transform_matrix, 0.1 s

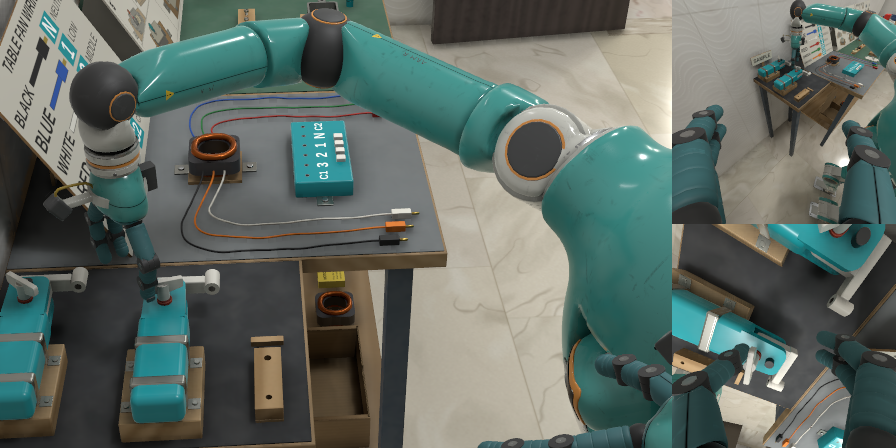R 491 -475 102, 0 1 -100, 14 -99 -1, 73, tips 0 -47 145, 12 43 145, -12 43 145. L 331 107 328, 32 -83 -46, -94 -34 -5, 126, tips 0 75 145, 12 -74 147, -12 -74 147. Base. Camera 726 516 907, -37 -71 -60, -89 46 0
right matrix: 0.990 0.138 0.002 0.491 0.138 -0.990 0.008 -0.475 0.003 -0.008 -1.000 0.102; gripper: 0.073; thumb: 0.000 -0.047 0.145; index: 0.012 0.043 0.145; middle: -0.012 0.043 0.145
left matrix: 0.112 -0.939 0.325 0.331 -0.446 -0.340 -0.828 0.107 0.888 -0.052 -0.457 0.328; gripper: 0.126; thumb: 0.000 0.075 0.145; index: 0.012 -0.074 0.147; middle: -0.012 -0.074 0.147
base: 0.000 0.000 0.000

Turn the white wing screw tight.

right matrix: 0.974 0.226 0.001 0.483 0.226 -0.974 -0.002 -0.497 0.000 0.002 -1.000 0.102; gripper: 0.071; thumb: 0.000 -0.045 0.145; index: 0.012 0.043 0.146
left matrix: 0.112 -0.939 0.324 0.330 -0.446 -0.339 -0.828 0.107 0.888 -0.052 -0.457 0.328
